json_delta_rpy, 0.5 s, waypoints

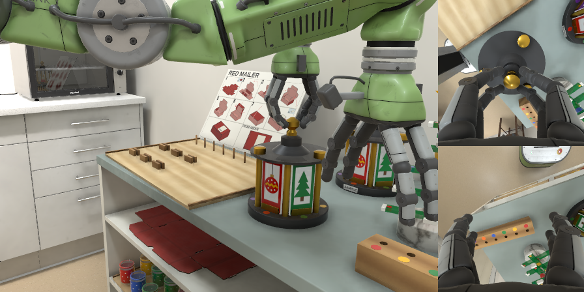R 483 -332 176, 0 0 -100, 0 100 0, 126, tips 18 -74 147, 18 74 147, -18 74 147, -18 -74 147. L 549 -12 205, 0 0 -100, 97 -25 0, 24, tips 20 21 147, 18 -19 146, -18 -19 146, -18 19 146. Base. Camera 134 -702 353, 33 91 -25, 94 -34 1

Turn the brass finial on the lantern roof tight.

{"right": {"position": {"x": 0.6, "y": -0.2, "z": -0.4}, "rotation": {"roll": -0.1, "pitch": 0.0, "yaw": 0.0}}, "left": {"position": {"x": 0.1, "y": -0.2, "z": 20.9}, "grip": 0.21, "thumb": {"thumb_x": -1.0, "thumb_y": 1.0, "thumb_z": 0.0}, "index": {"index_x": 0.0, "index_y": -2.0, "index_z": 0.0}, "middle": {"middle_x": 0.0, "middle_y": -2.0, "middle_z": 0.0}, "ring": {"ring_x": 0.0, "ring_y": 1.3, "ring_z": 0.2}}, "base": {"forward": 0.1, "left": 0.0, "turn_left": 0.0}}
